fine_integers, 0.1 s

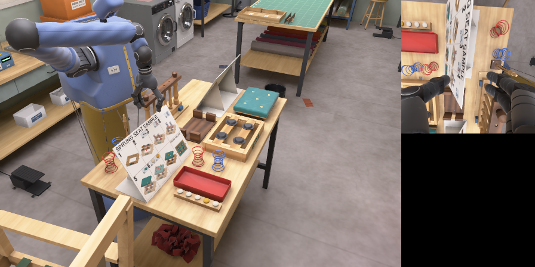R 586 -155 1181, 1 1 -100, -96 -29 -1, 78, tips 0 -51 177, 15 50 178, -15 50 178. Base. Camera 1687 -983 1992, -55 60 -58, 74 68 0
58644,-15465,118103,-25186,18617,1,7793,0,-5070,17660,1517,4961,17830,-1517,4984,17819,0,0,0

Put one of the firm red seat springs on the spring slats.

56019,-21545,117170,-25291,18711,43,7796,0,-5089,17661,1517,4955,17837,-1517,4952,17816,0,2,-2
